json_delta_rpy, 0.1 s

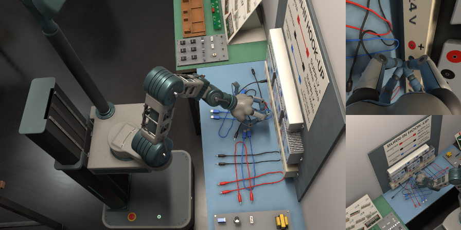R 613 100 95, 74 -1 -67, 46 -71 53, 6, tips 0 -16 153, 8 0 150, 0 10 151, -11 0 152. Base. Camera 469 -580 1377, -15 48 -87, 99 3 -16

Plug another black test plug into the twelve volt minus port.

{"arm": {"grip": 0.00, "thumb": {"thumb_x": 0.0, "thumb_y": -3.0, "thumb_z": 2.0}, "index": {"index_x": 5.2, "index_y": 0.0, "index_z": 3.1}, "middle": {"middle_x": 0.0, "middle_y": 5.2, "middle_z": 3.1}, "ring": {"ring_x": -5.1, "ring_y": 0.0, "ring_z": 3.1}}}
